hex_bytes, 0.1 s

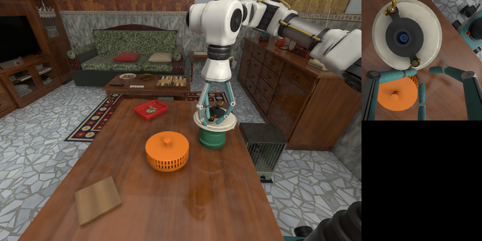R 102 310 466, 0 100 0, 22 0 -97, 33, tips 0 -19 198, 21 12 200, -21 12 200. Base. Camera 470, 0 56 83, 100 0 0

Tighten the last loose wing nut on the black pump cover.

8427D98017FF80B814CB48007F17FE800800800800800800800800800
